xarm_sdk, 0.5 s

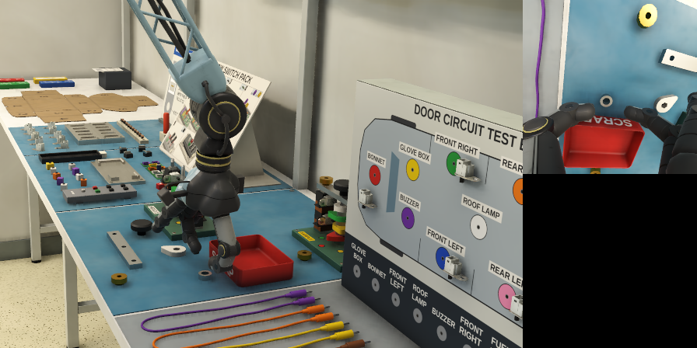R 561 -179 37, -1 11 -99, -4 99 11, 44, tips 0 -35 158, 30 124 157, 0 32 160, -30 123 159. Base. Camera -37 -1268 564, 52 80 -28, 84 -54 4
arm.set_servo_cartesian([560.9, -178.6, 36.9, 173.7, -0.3, -177.5])
arm.set_gripper_position(247)
arm.move_thumb(0.0, -35.2, 158.2)
arm.move_index(30.3, 124.5, 156.9)
arm.move_middle(0.0, 32.4, 160.2)
arm.move_ring(-30.3, 122.9, 158.6)
base.move(0.0, 0.0, 0.0)

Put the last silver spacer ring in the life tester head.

arm.set_servo_cartesian([559.5, -180.0, 28.2, 173.9, -0.4, -177.7])
arm.set_gripper_position(228)
arm.move_thumb(0.0, -33.6, 158.2)
arm.move_index(30.3, 124.1, 157.4)
arm.move_middle(0.0, 28.4, 160.2)
arm.move_ring(-30.3, 125.4, 156.2)
base.move(0.1, 0.0, 0.0)
